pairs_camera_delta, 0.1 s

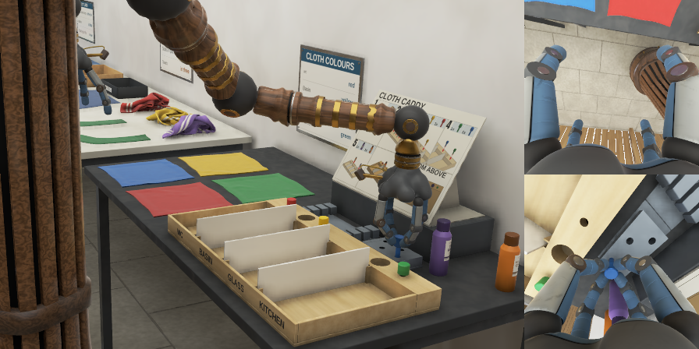R 330 152 1699, -4 96 29, 92 -8 39, 20, tips 0 -20 178, 19 0 178, 0 19 179, -20 0 178. L -545 -193 2011, -3 96 28, 99 7 -13, 195, tips 0 110 179, 110 0 179, 0 -110 179, -110 0 179. Base. Camera 1521, 3 -96 -29

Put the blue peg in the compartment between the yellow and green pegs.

R: position x=+0 y=-5 z=-2 grip=-15 thumb thumb_x=+0 thumb_y=+14 thumb_z=-8 index index_x=-22 index_y=+0 index_z=-12 middle middle_x=+0 middle_y=-21 middle_z=-12 ring ring_x=+21 ring_y=+0 ring_z=-12 | L: position x=+0 y=+0 z=+0 | base forward=+0 left=+0 turn_left=+0.0
